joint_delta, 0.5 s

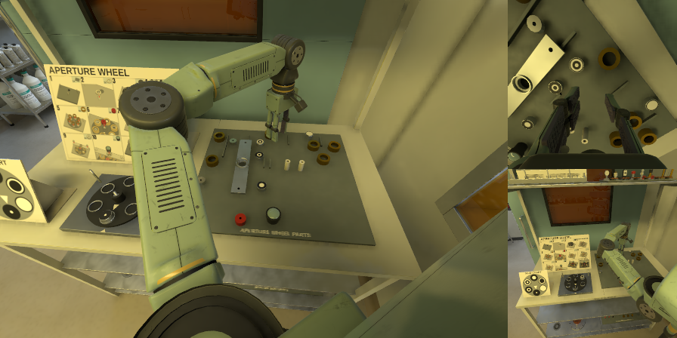R joints 0 108 93 77 72 92 89, 681 -380 883, 0 1 -100, 23 -97 -1, 43. Torso joints 582. Base. Camera 226 -38 1310, 59 -32 -74, -48 -88 0

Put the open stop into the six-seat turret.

R715465538241532523569500 B500500500
